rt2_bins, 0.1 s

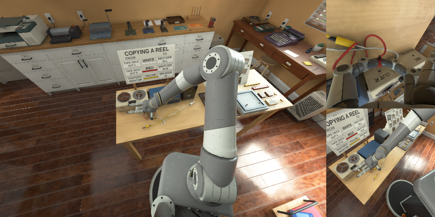R 484 409 40, 15 53 -83, -32 82 47, 6, tips 0 -18 157, 30 126 156, 0 11 161, -30 117 164. Camera 11 169 812, 56 10 -82, 17 -98 0

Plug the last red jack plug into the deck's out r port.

0 130 129 128 128 128 128 255 128 128 128 128 128 128 128 128 128 128 128 128
